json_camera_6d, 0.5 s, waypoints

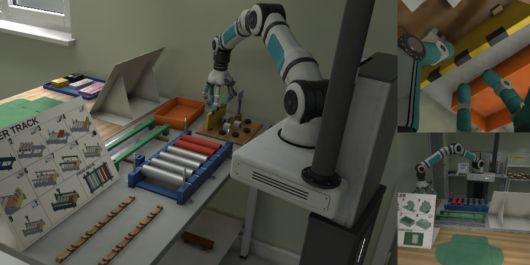R 81 -130 1829, -7 91 42, -90 -24 37, 47, tips 0 -31 147, 113 -36 129, 19 26 147, -18 26 146, -113 -37 129. Base. Camera 756, 7 -90 -42
{"arm": {"position": [0.081, -0.130, 1.829], "rotation": [-0.433, 0.349, -0.831, -0.899, -0.238, 0.369], "gripper": 0.047, "thumb": [0.000, -0.031, 0.147], "index": [0.113, -0.036, 0.129], "middle": [0.019, 0.026, 0.147], "ring": [-0.018, 0.026, 0.146], "little": [-0.113, -0.037, 0.129]}, "base": [0.000, 0.000, 0.000]}

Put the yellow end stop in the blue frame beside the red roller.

{"arm": {"position": [0.080, -0.114, 1.836], "rotation": [-0.434, 0.349, -0.831, -0.898, -0.238, 0.369], "gripper": 0.025, "thumb": [0.000, -0.019, 0.147], "index": [0.113, -0.036, 0.129], "middle": [0.012, 0.016, 0.147], "ring": [-0.012, 0.017, 0.146], "little": [-0.113, -0.037, 0.129]}, "base": [0.000, 0.000, 0.000]}
